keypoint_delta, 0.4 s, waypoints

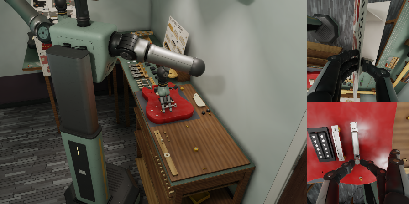R 89 1032 1409, 6 100 -3, 27 -5 -96, 9, tips 0 -15 145, 23 85 142, 0 11 147, -23 85 142. L -600 721 1793, -3 100 7, -42 -8 91, 0, tips 0 9 144, 23 -6 146, 0 -6 146, -23 -6 146. Base. Camera 1122, 1 59 81, 100 -2 0

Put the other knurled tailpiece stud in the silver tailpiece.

R500504501503499491498500509t500506498i500504497m500492497r500504497 L500499499500500501500500501t500478487i500515492m500515492r500514493 B500500500
